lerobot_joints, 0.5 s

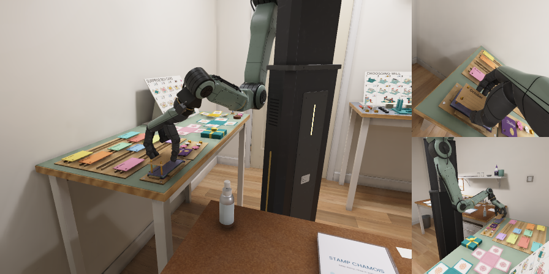R joints -114 10 99 -36 -96 67, -15 497 60, 0 0 -100, 78 63 0, 52, tips 20 20 149, 31 90 150, 8 91 150, -14 51 67. Torso joints 695. Base. Camera -705 721 342, 84 -46 -30, -49 -87 -1
{"j1.pos": -114.0, "j2.pos": 10.0, "j3.pos": 98.9, "j4.pos": -36.1, "j5.pos": -96.3, "j6.pos": 66.9, "grip.pos": 45, "thumb_x.pos": 19.6, "thumb_y.pos": 19.9, "thumb_z.pos": 148.7, "index_x.pos": 30.8, "index_y.pos": 90.5, "index_z.pos": 150.2, "middle_x.pos": 7.8, "middle_y.pos": 90.6, "middle_z.pos": 149.7, "ring_x.pos": -13.6, "ring_y.pos": 51.3, "ring_z.pos": 67.5, "t1.pos": 694.6, "forward.pos": 0.0, "left.pos": 0.0, "turn_left.pos": 0.0}

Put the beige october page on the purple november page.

{"j1.pos": -113.9, "j2.pos": 9.5, "j3.pos": 96.4, "j4.pos": -35.9, "j5.pos": -93.9, "j6.pos": 68.6, "grip.pos": 32, "thumb_x.pos": 20.7, "thumb_y.pos": 29.8, "thumb_z.pos": 147.6, "index_x.pos": 29.8, "index_y.pos": 85.1, "index_z.pos": 148.9, "middle_x.pos": 8.4, "middle_y.pos": 85.4, "middle_z.pos": 148.6, "ring_x.pos": -13.5, "ring_y.pos": 50.9, "ring_z.pos": 67.7, "t1.pos": 694.6, "forward.pos": 0.1, "left.pos": 0.0, "turn_left.pos": 0.0}
